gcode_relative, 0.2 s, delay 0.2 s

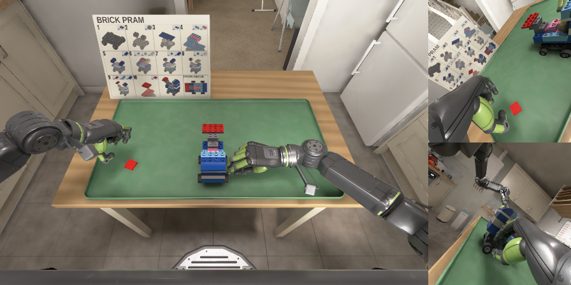R 370 -61 51, -1 70 -72, -1 72 70, 12, tips 15 33 125, 24 60 126, 6 60 126, -10 40 66, -21 39 59. L 412 276 98, -1 -1 -100, -89 45 0, 24, tips 16 -20 106, 17 -74 107, 6 -44 74, -10 -40 66, -21 -39 59. Base. Head 0 55. Camera 94 1 595, 57 0 -82, 0 -100 0

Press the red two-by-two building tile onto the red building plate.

T1 G91 G1 X0.0 Y0.0 Z0.0 A0.0 B0.0 C0.0 S12.0
T2 G91 G1 X0.5 Y-0.7 Z-6.7 A-0.2 B0.3 C0.8 S25.6
